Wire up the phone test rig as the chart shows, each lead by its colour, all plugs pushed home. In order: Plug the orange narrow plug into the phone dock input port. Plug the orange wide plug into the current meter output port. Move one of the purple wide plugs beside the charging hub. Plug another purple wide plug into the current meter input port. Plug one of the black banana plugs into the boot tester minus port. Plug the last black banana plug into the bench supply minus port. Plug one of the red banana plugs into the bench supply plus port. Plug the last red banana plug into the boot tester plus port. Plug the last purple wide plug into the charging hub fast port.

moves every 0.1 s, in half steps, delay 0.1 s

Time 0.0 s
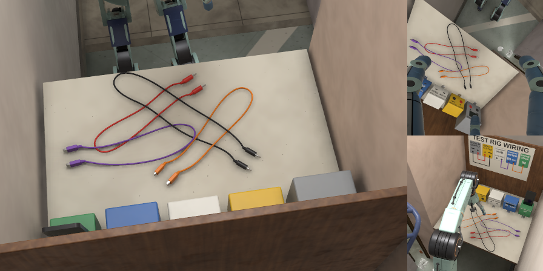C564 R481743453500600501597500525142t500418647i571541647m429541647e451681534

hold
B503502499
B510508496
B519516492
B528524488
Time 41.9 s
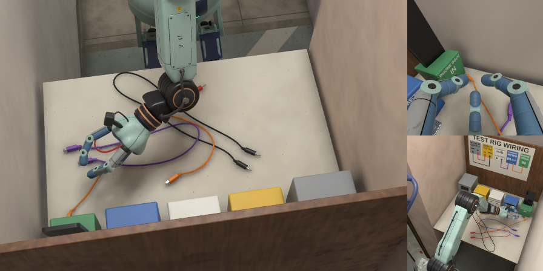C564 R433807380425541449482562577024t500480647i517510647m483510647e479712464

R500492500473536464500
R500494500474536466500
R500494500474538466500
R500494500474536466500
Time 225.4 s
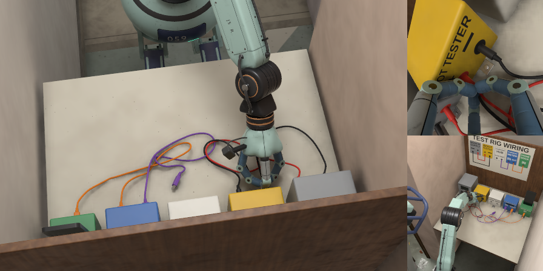C564 R527825377508579439490561578000t500494630i509503634m491503634e491731484

R498498502t500484503i510509499m490509499
R499494506i512510500m488510500
R500490510i508506501m490507501
R499482516t500496501i503502501m496502501
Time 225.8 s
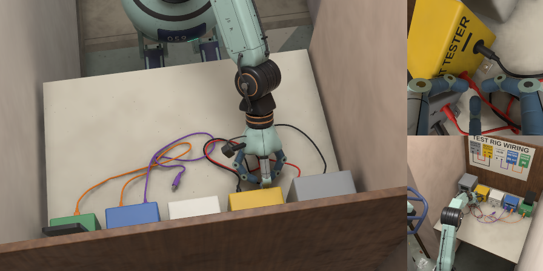C564 R526825378508579439490561578025t500479632i518511632m482511632e491731484

R498476525m500500501
R495470531t500501500
R496470533t500501500
R498480521
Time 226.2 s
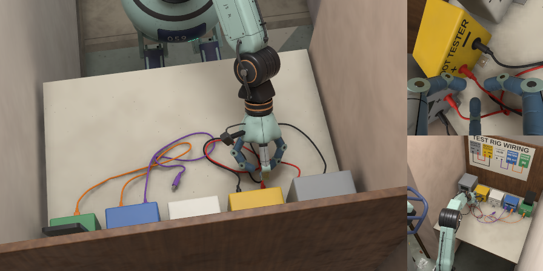C564 R525818384508579439490562578029t500478633i520512633m480511633e488726491

R501494506
hold
R500500500
R496498503
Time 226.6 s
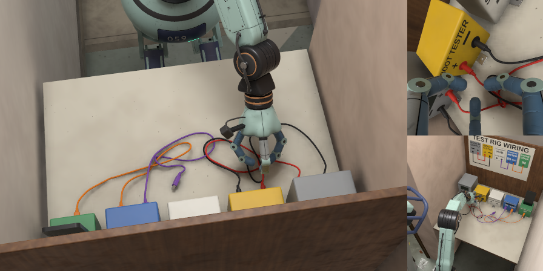C564 R525818385508579439490561578029t500478633i520512633m481511633e488725492

R481486507
R468476514
R462472517
R468476514
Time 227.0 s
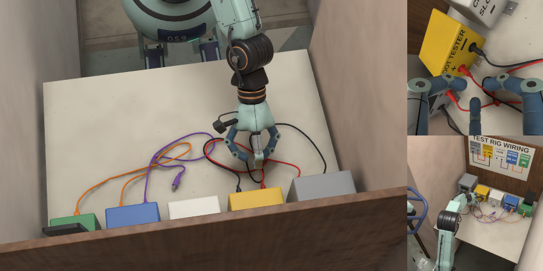C564 R520813387508579439490562578029t500478633i520512633m481511633e485723496

R481486507
hold
hold
hold
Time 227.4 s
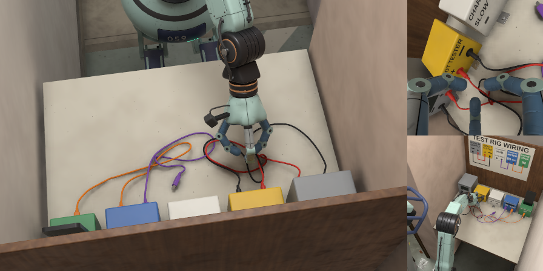C564 R517811388508579439490561578029t500478633i520512633m481511633e484722498

hold
Rt500493506i506503506m494503506
Rt500475514i522512514m478512514
Rt500457515i537521515m463521515
Rt500453507i543524507m457525507
Rt500465500i531518500m468519500
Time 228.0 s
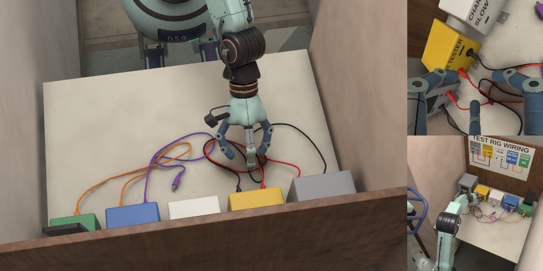C564 R517812388508579439490561578093t500445649i547527649m453527649e484722498

Rm483510497
Rt500493498
Ri502501499
R498500500t500505500i496498499m505497500
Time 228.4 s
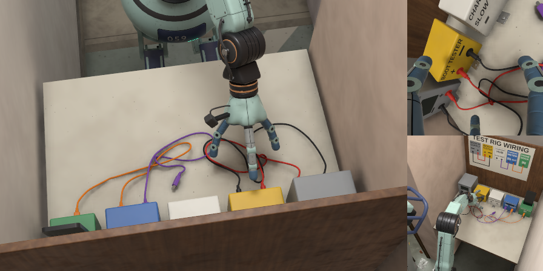C564 R517812388508579439490561578142t500419647i570540647m429541647e484722498

R492498503498504498500t500515500i490494500m510494500
R489494506498506498500t500513500m510495500
R487492508498506498500t500509499i491495499m509495499
R485492509495508497500t500505499i491495499m509495499
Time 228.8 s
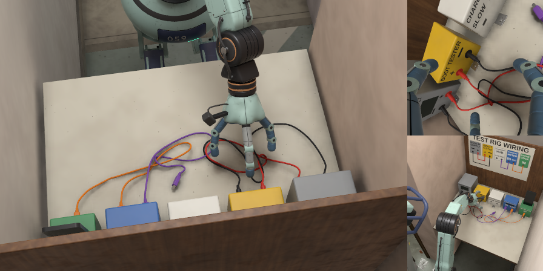C564 R516811389507578438493562578122t500432647i561535647m439535647e483721500

R485492509495508497500t500504500i491495500m509494500
R485494509498506498500t500505500i490494500m510494500
R485494507498506498500t500506500i489494500m511494500
R483496505498508498500t500508500i490494500m510494500
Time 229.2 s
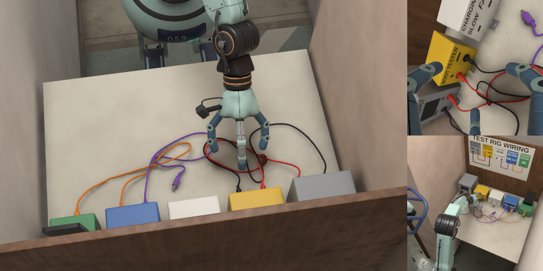C564 R512809391505576436498565576101t500438647i549528647m451528647e482719503

R479502506498508498500t500508500i490494500m510494500
R474504505495510497500t500508500i490494500m510494500
R472506503495510497500t500508500i490494500m510494500
R470506503495510497500t500508500i490494500m510494500
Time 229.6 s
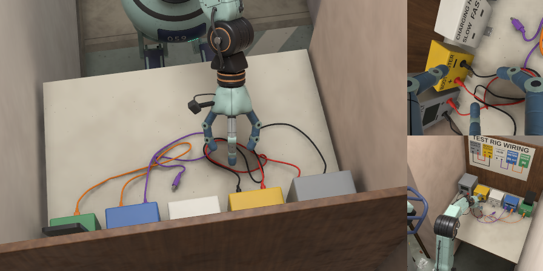C564 R507809392502574433504567574075t500448647i537521647m463521647e481719505

R472506503495510497500t500512500i489494500m511494500
R472506503496508499500t500512500i489494500m511494500
R472506503496508499500t500512500i489494500m511494500
R474506503495510497500t500512500i494496500m506496500
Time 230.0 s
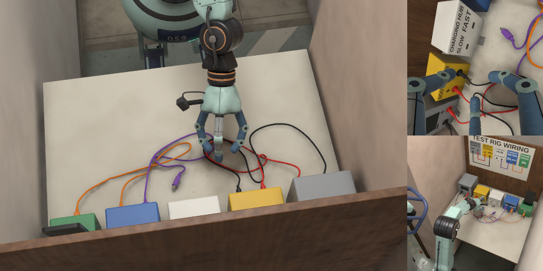C564 R501811392499572431510569572047t500462647i525514647m475514647e480718506

R476508500495510497500t500512500i495497500m505497500
R478512500498508498500t500512500i496498500m503498500
R477512498498508498500t500502499i495497498m505497498
R477512498496508499500t500508497i486492494m514492494
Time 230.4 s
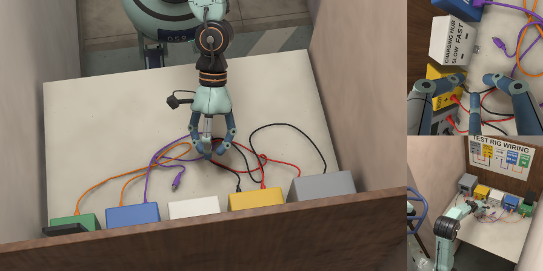C564 R496813392496570429516571569027t500477647i518510647m482510647e479718505

R480512500496508499500t500503499i496498498m504498498
R480512500498508498500t500511497i490494495m510494495
R480512500498508498500t500500502i507504503m493504503
R480512500496506499500t500502500i499499500m502499500
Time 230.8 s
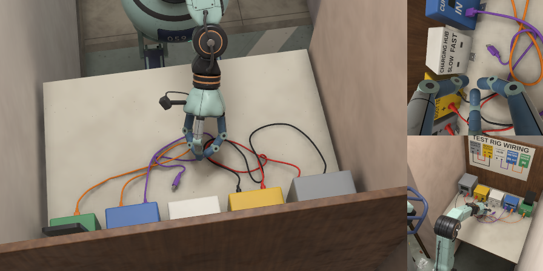C564 R491815392492569428521572566008t500484644i509505642m491505642e479719504

R482512499495506497500t500496502i508505504m492505504
R484512499497506496500
R486510498498506498500
R489508498
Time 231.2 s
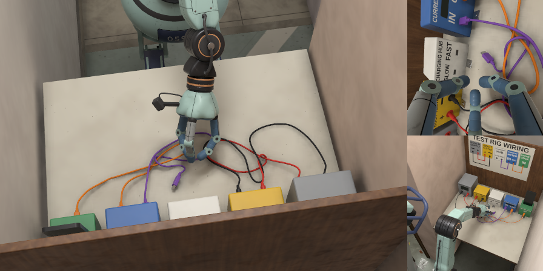C564 R487818392491567426526573563021t500481646i516509646m484509646e479719503

R493508497500504500500
R496508499
R498508498498502498500
R498508498498502498500
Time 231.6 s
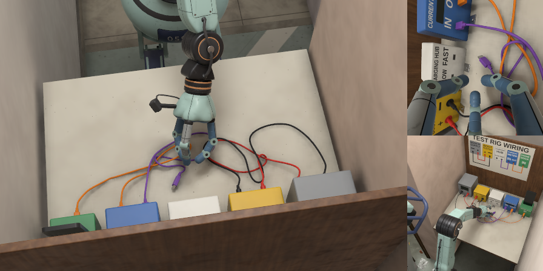C564 R485819391489567426528573562023t500480646i517510647m483510647e479720501

R498508498
R497506496500502500500
R496506499
R496506499498502500500
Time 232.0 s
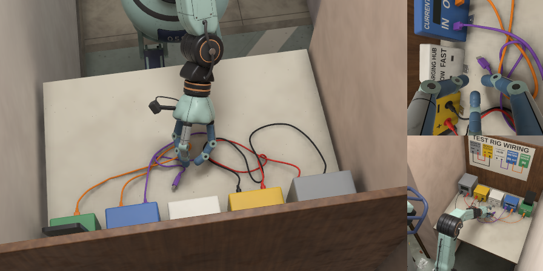C564 R485821391488566426529574561023t500480646i517510647m483510647e480720500

R498506498
R498506498500502498500
R498504498
R498504498500502500500
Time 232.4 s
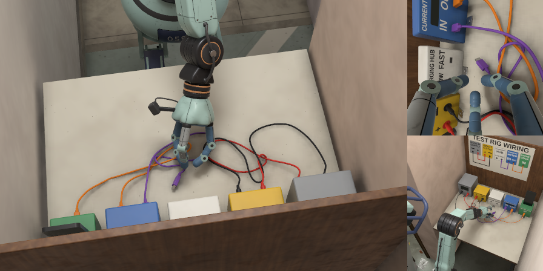C564 R484822390488566426530574560023t500480646i517510647m483510647e480721499

hold
R500504500
R498502500
R498502498
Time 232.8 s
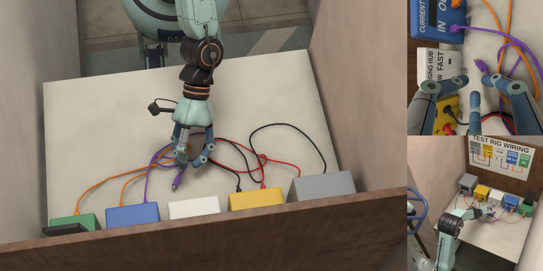C564 R484823390487566426530574560023t500480646i517510647m483510647e480721498

hold
hold
hold
R495504495504492510500
